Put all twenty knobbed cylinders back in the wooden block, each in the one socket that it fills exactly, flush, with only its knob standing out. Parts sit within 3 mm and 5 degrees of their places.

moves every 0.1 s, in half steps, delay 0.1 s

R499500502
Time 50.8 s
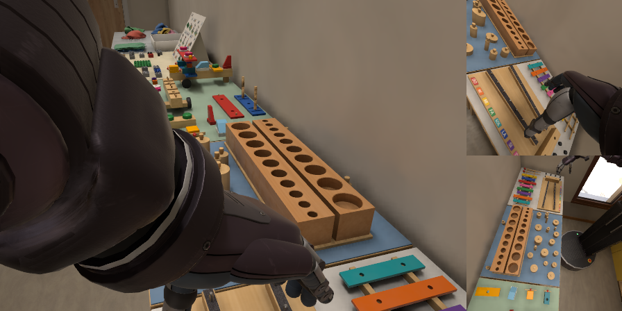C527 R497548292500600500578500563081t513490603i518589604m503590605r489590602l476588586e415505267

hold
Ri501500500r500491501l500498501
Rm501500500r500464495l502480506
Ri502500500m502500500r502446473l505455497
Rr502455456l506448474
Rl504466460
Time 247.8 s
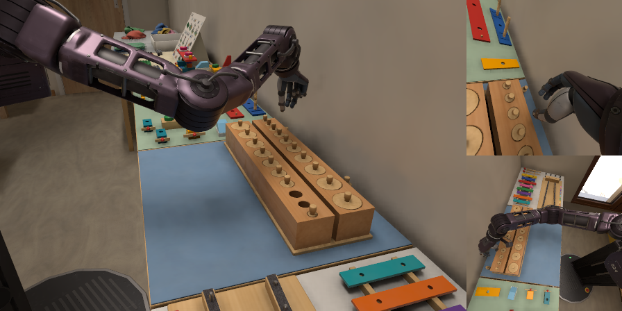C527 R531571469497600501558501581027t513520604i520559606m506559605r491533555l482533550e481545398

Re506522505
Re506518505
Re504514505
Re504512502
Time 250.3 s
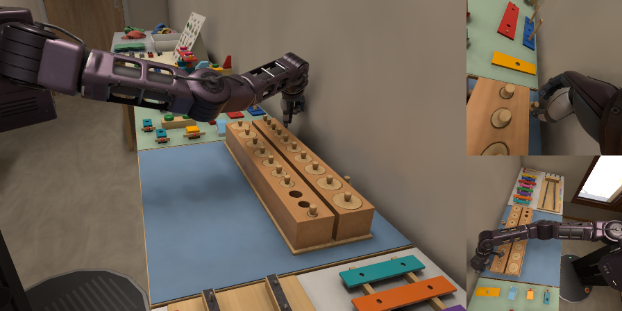C527 R535590487500600500524500597027t513520604i520559606m506559605r491533555l482533550e481549421

R497530501
R497520501
hold
hold
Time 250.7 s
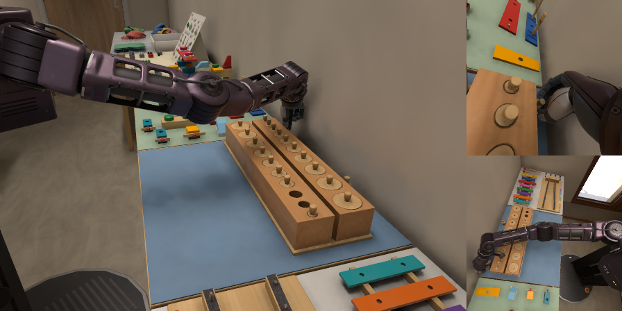C527 R535595487500600500524500597027t513520604i520559606m506559605r491533555l482533550e480551422

R497498501
hold
Rt500505500i500494500m500495500
hold
Rt500505500i500494500m500495500
Rt500504500i500493500m500495500
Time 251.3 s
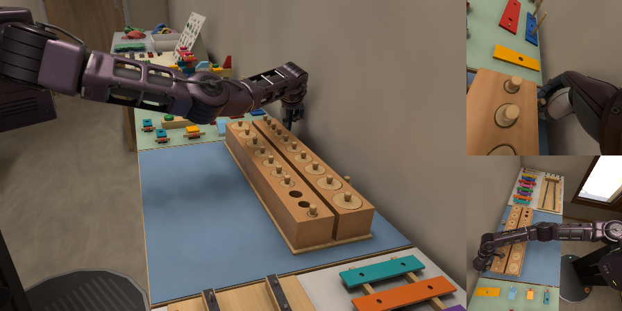C527 R535595487500600500524500597018t513523604i520554606m506555605r491533555l482533550e480551422

Rt500504500i500494500m500495500
Rt500504500i500493499m500495500
Rt500504500i500493499m500495500
Rt500505500i500494500m500495500
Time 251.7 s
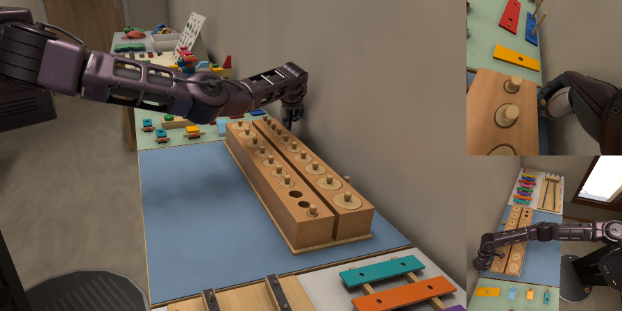C527 R535595487500600500524500597008t513527605i520547606m506549605r491533555l482533550e480551422

Rt500501500i499499500m500499500
Rt501506498i499498499m499498499r500500499
Rt501508497i498497498m499497498r500500498l500500498
Rt501507497i499500498m500498498l501500498
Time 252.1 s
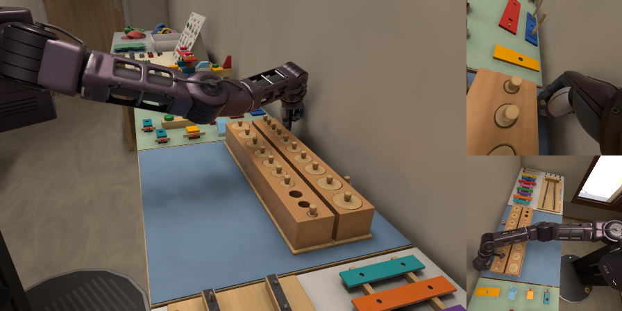C527 R535595487500600500524500597006t512528605i520544606m505548606r491533555l482533550e480551422

Rt501506498i500501499r500500497
Rt501505499l501501498
Ri500498498
Rt500503499i499497499r500501499l500501499
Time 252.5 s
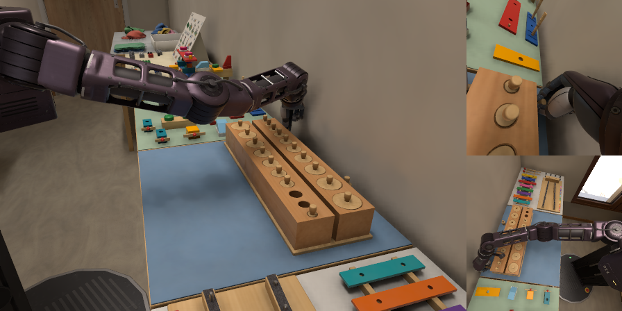C527 R535595487500600500524500597006t513529604i520546606m506548605r491533552l482533547e480551422

hold
R498494499
R498478499
R498454499
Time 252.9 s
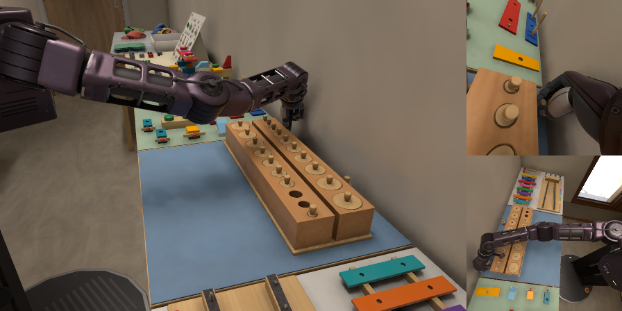C527 R535595487500600500524500597006t513528604i520546605m506548605r492534551l482534546e480551422

R496424498
R495404493
R496406464500506500500t500505499r500501499l500500499e519468449
R494428432500512500500e520474407
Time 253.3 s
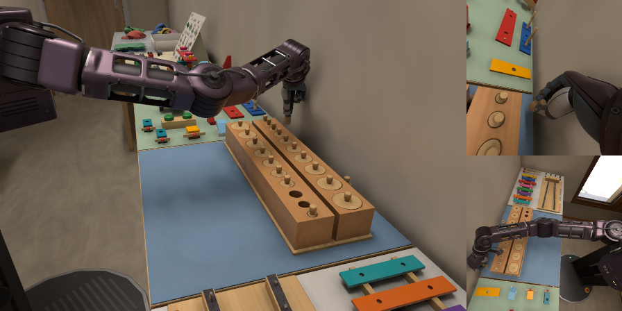C527 R535579486500600500524500597006t513528604i520546605m506548605r492534551l482534546e482546420

R492454402500516500500t500506499e518482381
R489470389499518502500m500497499r500500499l500500499e504490374
R487482384499518502500r500500498
R488488382499518502500i499497499
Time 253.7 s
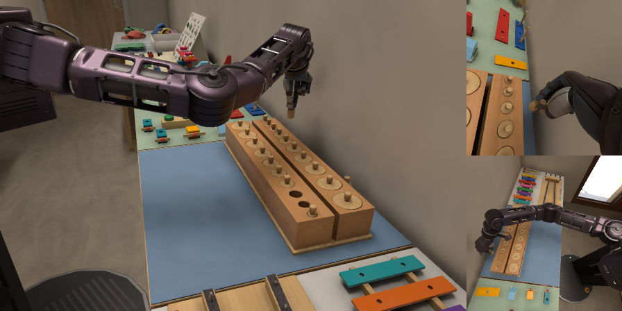C527 R534570466500600500535500594006t512529604i520546605m506548605r492535550l482534545e486542398

R489494380500518500500
R490496378500520500500
R489496380499520502500
R490498383499520502500
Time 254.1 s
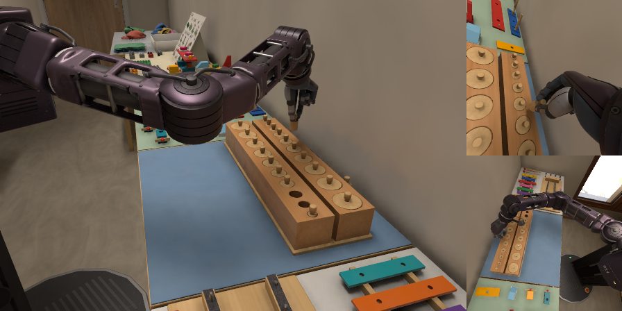C527 R532569442501600500548500588006t512529604i519546605m506548605r492535549l482534545e481540374

R492500384500518500500
R491500385500518500500
R490502383499520502500
R490504383499520502500
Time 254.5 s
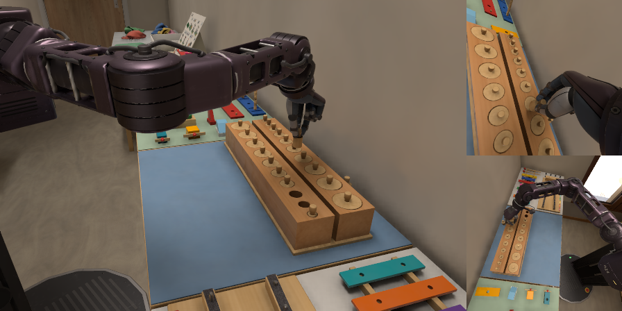C527 R530569418500600500559500581006t512529604i519546605m506548605r492535549l482534545e471527354

R492506384500518500500
R491508385500518500500e447448462
R492512388500518500500
R492518397500518500500
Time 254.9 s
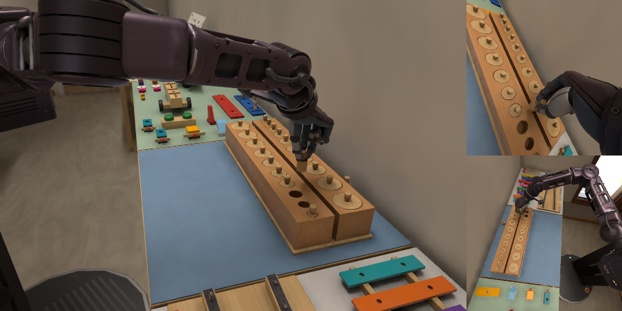C527 R529570394500600500569500572006t512529604i519546605m506548605r492535549l482534545e459512344

R495524426498514499500
R496526455497508501500
R497518483
R499508497
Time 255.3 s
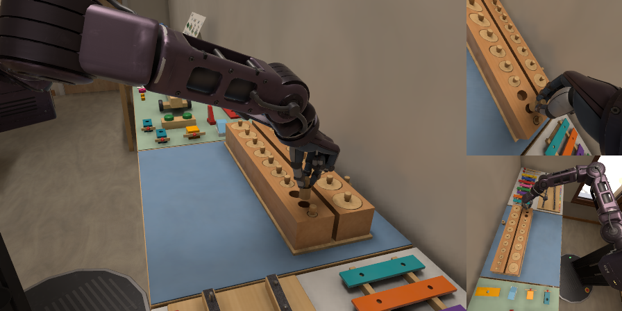C527 R528575380500600500575500566006t512529604i519546605m506548605r492535549l482534545e453509340

R499500502500500500500
hold
hold
R498500504
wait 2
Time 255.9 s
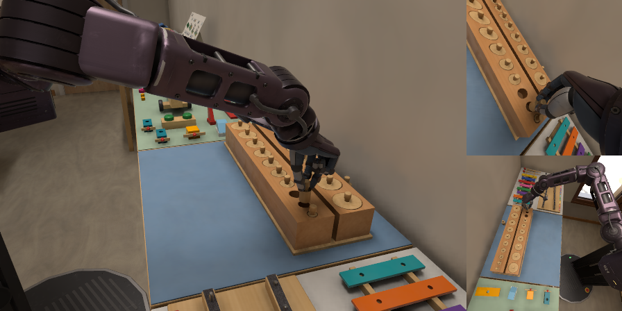C527 R528576379500600500575500566006t512529604i519546605m506548605r492535549l482534545e453509340

hold
hold
hold
R500500504
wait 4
R500502504498500499500
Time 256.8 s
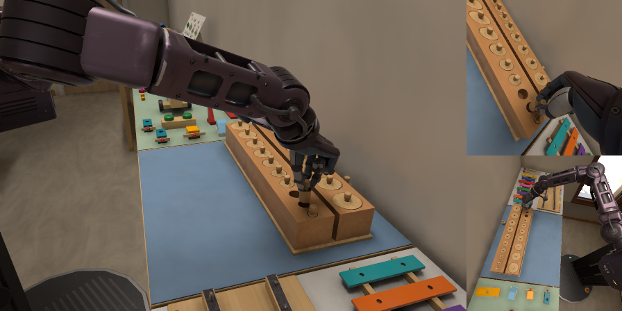C527 R528576380500600500575500566006t512529604i519546605m506548605r492535549l482534545e453509340

R499508506496500498500
R499510506496500498500
R498510504
R499510502
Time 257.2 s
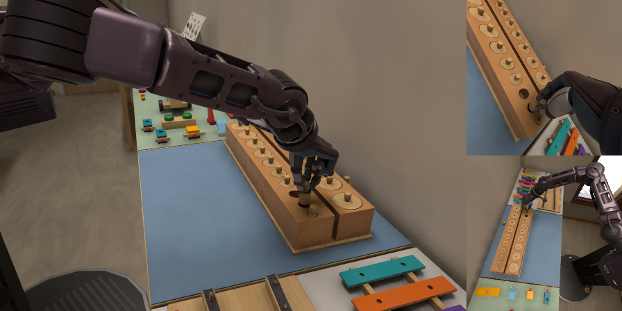C527 R528577380501600498575501566006t512529604i519546605m506548605r492535549l482534545e454509340

R499510502
R499508502
R499508502
R499510502
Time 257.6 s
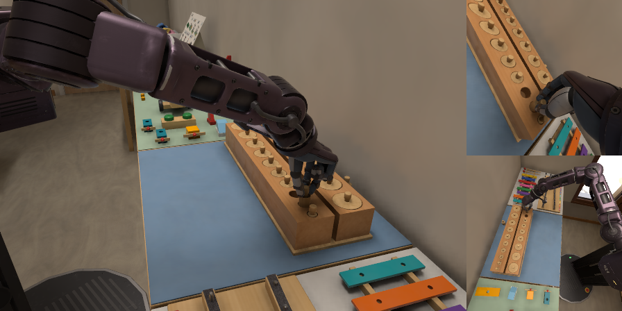C527 R528580380501600498575501566006t512529604i519546605m506548605r492535549l482534545e455510341

R499510502
R499510502
R499510502
R499510502
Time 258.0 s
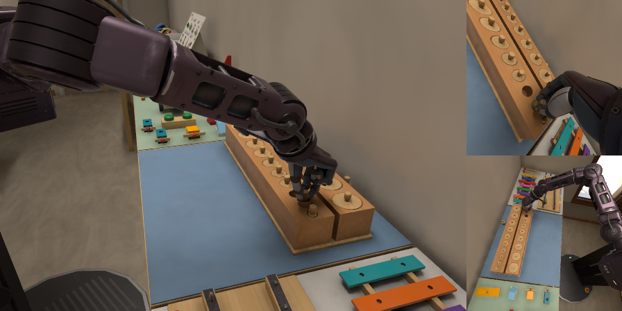C527 R528582380501600498575501566006t512529604i519546605m506548605r492535549l482534545e455511341

R498508504
R498508504
R499510502
R499508502
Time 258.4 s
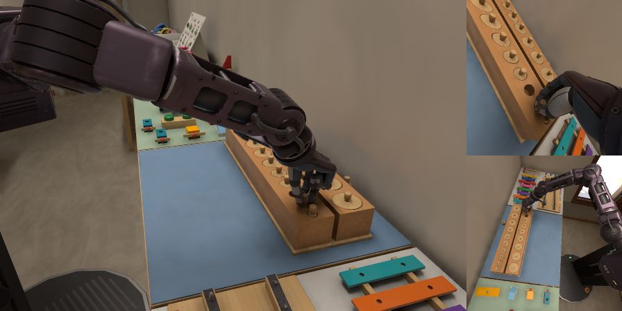C527 R528584380501600498575501566006t512529605i519546605m506548605r492535549l482534545e456511341

hold
R499500502
hold
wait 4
R497498501498498499500t500503499i500499499m500498499
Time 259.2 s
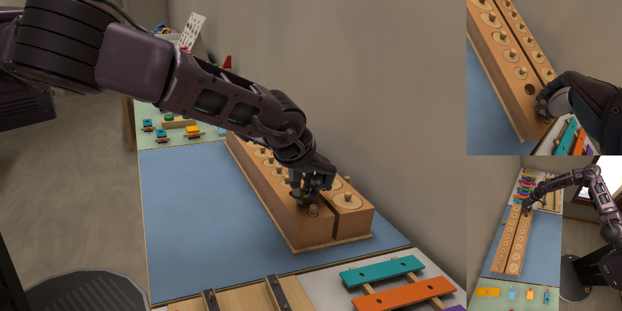C527 R528584380501600498575501566006t512529604i519546605m506548605r492535549l482534545e456512341

Rt500501500i500499500m500499500
R499496502500498500500t500498500i500502500m500502500
R499492502t500496500i500504500m500504500
R499478502t500491500i501512500m500510500r500500501l500500501
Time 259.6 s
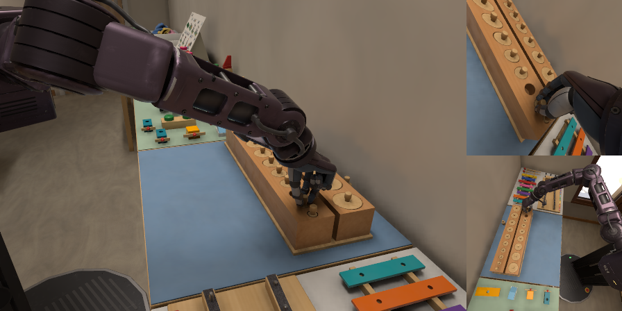C527 R528584380501600498574501567008t512527605i520547606m506550605r492535549l482534545e456512341

R500464504500502500500t500491500i500512500m500510500r500498502l501499502
R512468517500516500500t500495500m500506500r500498503l501498503
R523480530500530500500i500503500r500498503
R532490539500536500500r500500502l500500501
